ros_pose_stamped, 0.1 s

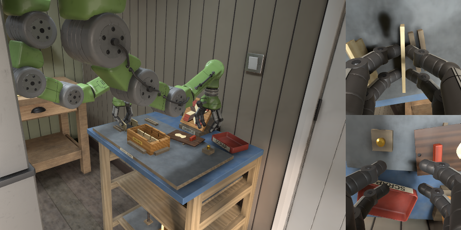R 650 -134 919, 0 0 -100, -3 100 0, 41, tips 18 -29 147, 18 29 147, -18 29 147, -18 -29 147. L 482 276 856, 0 0 -100, -95 32 0, 2, tips 18 8 147, 18 -10 147, -18 -9 147, -18 10 147. Base. Camera -212 -707 1347, 69 63 -35, 69 -72 5
right_pose: {position: {x: 0.6499, y: -0.1339, z: 0.9191}, orientation: {x: 0.016, y: -1.000, z: 0.002, w: 0.001}}
right_gripper: {position: 0.0414}
right_thumb: {thumb_x: 0.0184, thumb_y: -0.0289, thumb_z: 0.1467}
right_index: {index_x: 0.0184, index_y: 0.0285, index_z: 0.1469}
right_middle: {middle_x: -0.0184, middle_y: 0.0285, middle_z: 0.1469}
right_ring: {ring_x: -0.0184, ring_y: -0.0286, ring_z: 0.1469}
left_pose: {position: {x: 0.4821, y: 0.2761, z: 0.8563}, orientation: {x: -0.583, y: 0.813, z: -0.001, w: 0.000}}
left_gripper: {position: 0.0023}
left_thumb: {thumb_x: 0.0185, thumb_y: 0.0081, thumb_z: 0.1473}
left_index: {index_x: 0.0184, index_y: -0.0101, index_z: 0.1473}
left_middle: {middle_x: -0.0184, middle_y: -0.0085, middle_z: 0.1473}
left_ring: {ring_x: -0.0184, ring_y: 0.0102, ring_z: 0.1469}
base: {forward: 0.0000, left: 0.0000, turn_left: 0.000}

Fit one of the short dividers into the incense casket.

right_pose: {position: {x: 0.6500, y: -0.1338, z: 0.9191}, orientation: {x: 0.016, y: -1.000, z: 0.002, w: 0.001}}
right_gripper: {position: 0.0420}
right_thumb: {thumb_x: 0.0184, thumb_y: -0.0293, thumb_z: 0.1462}
right_index: {index_x: 0.0184, index_y: 0.0289, index_z: 0.1470}
right_middle: {middle_x: -0.0184, middle_y: 0.0289, middle_z: 0.1470}
right_ring: {ring_x: -0.0184, ring_y: -0.0289, ring_z: 0.1470}
left_pose: {position: {x: 0.4821, y: 0.2763, z: 0.8595}, orientation: {x: -0.583, y: 0.813, z: -0.001, w: 0.000}}
left_gripper: {position: 0.0001}
left_thumb: {thumb_x: 0.0184, thumb_y: 0.0032, thumb_z: 0.1453}
left_index: {index_x: 0.0184, index_y: -0.0021, index_z: 0.1444}
left_middle: {middle_x: -0.0184, middle_y: -0.0015, middle_z: 0.1443}
left_ring: {ring_x: -0.0184, ring_y: 0.0052, ring_z: 0.1449}
base: {forward: -0.0001, left: -0.0001, turn_left: 0.000}
